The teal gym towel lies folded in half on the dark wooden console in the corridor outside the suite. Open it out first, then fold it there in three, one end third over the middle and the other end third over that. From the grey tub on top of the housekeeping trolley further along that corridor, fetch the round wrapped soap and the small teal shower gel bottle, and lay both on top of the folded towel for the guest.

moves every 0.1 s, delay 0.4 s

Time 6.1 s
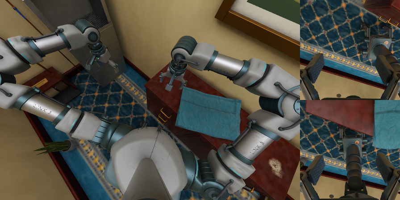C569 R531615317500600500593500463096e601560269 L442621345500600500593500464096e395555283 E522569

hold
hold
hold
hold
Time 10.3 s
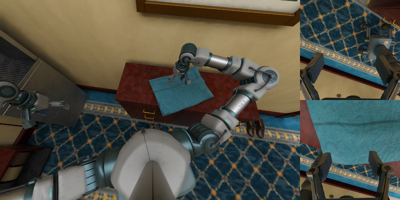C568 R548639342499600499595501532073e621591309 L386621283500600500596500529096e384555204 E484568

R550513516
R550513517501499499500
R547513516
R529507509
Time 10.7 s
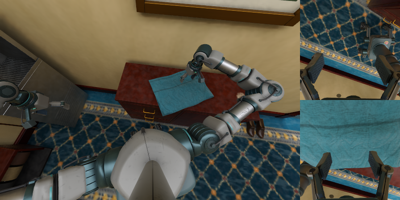C568 R569646349499600500594501533073e631600299 L386621284500600500596500529096e384555204 E484568

hold
hold
R499498500500500499500
hold
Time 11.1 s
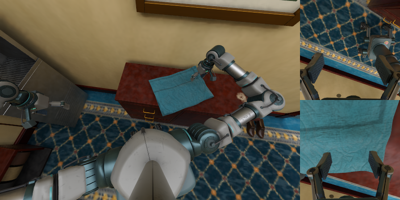C568 R591653357499600500594501534073e636606291 L386621284500600500596500529096e384555204 E484568

R500498499
hold
hold
R499497499
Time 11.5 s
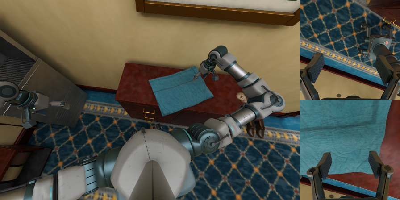C568 R593653358500600500594500534073e636607291 L386621284500600500596500529096e384555204 E484568

R498496498
hold
hold
hold
hold
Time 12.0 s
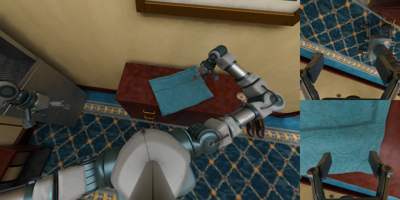C568 R593653358500600500594500534073e636607291 L386621284500600500596500529096e384555204 E484568

L498500498
R500498499 L496501496501499499500
L495502495502499498500
L493503493502499497500e491514492
L492505492502498497500e488518491
L492508493503498497500e488520490
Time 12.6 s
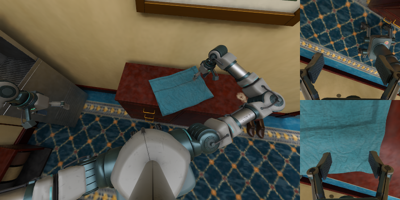C568 R593653357500600500594500534073e636607291 L385621283500600500596500529096e384556204 E484568

L491510493503499496500e487523490
L492513493503499495500e486528490
L494515494503499495500e485532491
L497518497503500494500e484536494
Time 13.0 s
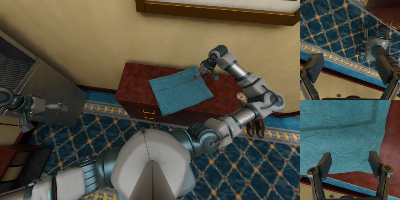C568 R593652358500600500594500534073e636607291 L382623281504600503595495532096e380562200 E484568

L500520500504502494500e484540497
L503523503504503494500e484545501
L508524507504504493500e485547507
L514524512504506493500e486549514
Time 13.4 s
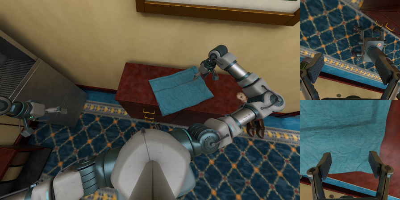C568 R593652358500600500594500534073e636607291 L380630279512599509594486532096e374574194 E484568

L520523518504507494500e486552521
L525521524504507494500
L530518530503507492500e492549538
L535516535502504489500e496546544
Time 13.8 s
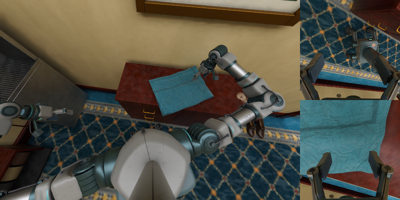C568 R593652358500600500594500534073e636607291 L382640282524596514593474526096e368593194 E484568

L540512541501502488500e500540550
L545508544499500487500e505536556
L551504545497499486500e510530560
L557502544495500486500e515522563
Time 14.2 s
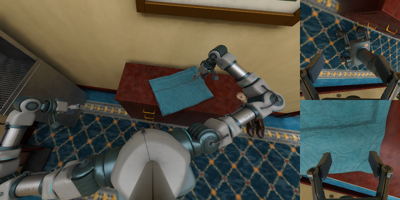C568 R593653358500600500594500534073e636607291 L394650294536592515591462515096e363615206 E484568

L562499542493500488500e520515565
L566495539492501491500e525508565
L570493535492502494500e530501565
L572491530492502497500e535494564
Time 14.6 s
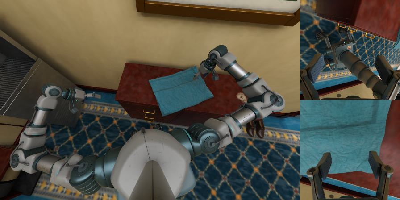C568 R593652357500600500594500534073e636607291 L415654314554583512582445516096e365630230 E484568

L573490524492502500500e539488560
L573490518492503502500e543482556
L571491513493503505500e546479550
L568492508494502508500e548474544
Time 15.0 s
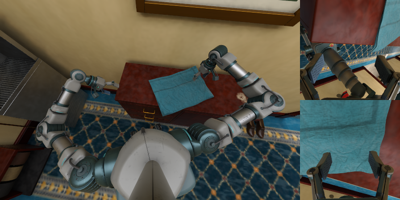C568 R593653357500600500594500534073e636607290 L444653331563577499576438521096e375634259 E484568

L565493503495501510500e550472538
L560495500497500511500e552473532
L555497497499499512500e552471526
L550499495500498512500e551470520
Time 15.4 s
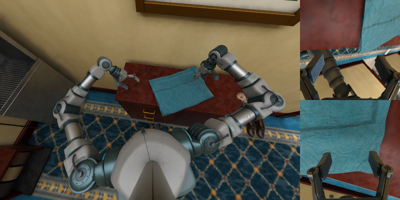C568 R593653357500600500594500534073e636607290 L476649339558580486581446524096e393627284 E484568

L545500494501498512500e549472514
L539501494502498513500e550473510
L534503494503497513500e548476506
L530503494505497511500e544479503
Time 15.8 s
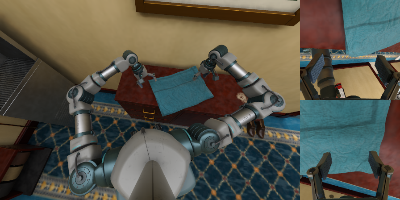C569 R592653357500600500594500534073e635607290 L502648340542589481590464525096e415614299 E484568

L526503495506497510500e540482500
L521502495505497510500e539486498
L518502495505497509500e534488496
L515503496506497508500e530489495
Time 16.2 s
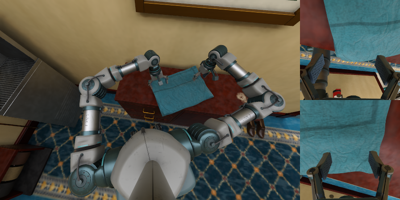C568 R592653357500600500594500534073e635607290 L519650338523596485594482528096e436601303 E484568

L512502497505498506500e526491495
L509501497504499505500e523496496
L506500498504499504500e519498497
L504500498503499503500e514499497
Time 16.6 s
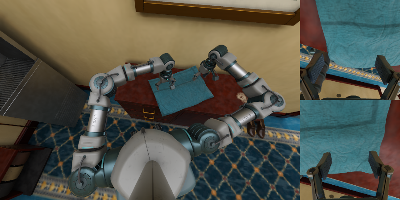C569 R592652357500600500594500534073e635607290 L530652337507600494595495532096e455592302 E484568

R499498499 Le511498498
L500499498
hold
hold
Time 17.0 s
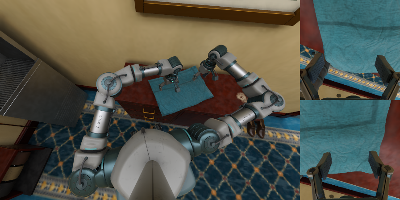C569 R592653357500600500594500534073e635607290 L533653337501600499594500533096e460591301 E484568

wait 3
L498497498
L498497497
hold
hold
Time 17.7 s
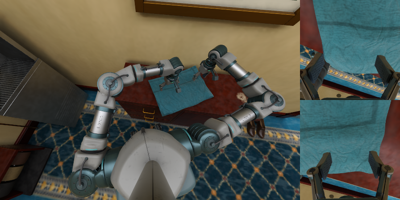C568 R592652357500600500594500534073e635607290 L533653336500600500594500533096e462589300 E484568

L499498499
hold
R498510498 L498510497500499500477
R495530496 L497530495
R494542495 L496541495
R495542495501499500500 L496540495
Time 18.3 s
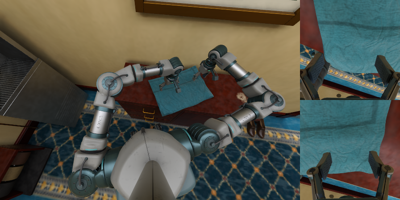C568 R592652357500600500594500534073e635607290 L533653336500600500594500533096e461589300 E484568

R496535495 L496534496501500500500
R498525496 L498526497e507513501
R499515498 L499516497e507508500
R499506499 L499506498
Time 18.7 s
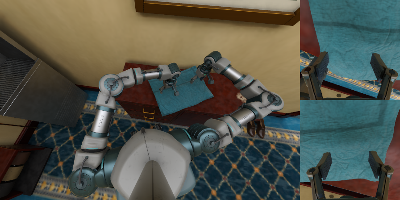C568 R590664356500600500594500534073e635608290 L532664335500600499594500534074e460595302 E484568

hold
hold
hold
R499501499 L499500499
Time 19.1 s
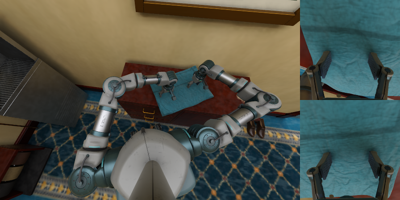C568 R589677355500600500594500534073e635610290 L532677334500600500594500534073e461600303 E484568

R499503499 L499502499
L499502499
hold
hold
hold
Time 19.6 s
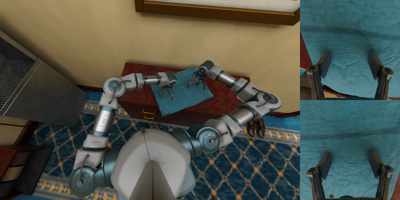C568 R589678355500600500594500534073e635610290 L532678334500600500594500534073e461601303 E484568

hold
R496502498500502500500e499497504 L494501503500502500500
R491502497500505500500e498496506 L488502508500505500500
R487502497500507500500e497497508 L482502512500507500500
R484502497499508500500e496498509 L478502514500508500500
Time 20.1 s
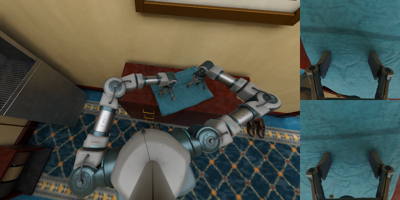C568 R589678356500600501594500534074e635610291 L532678335500600500594500534073e461601303 E484568

R481502496499509500500e494497510 L476502516500508500500
R479501496500510500500 L474501518500509500500
R477501495500511501500 L472501518501510501500
R476502495500511501500 L471501519501510501500
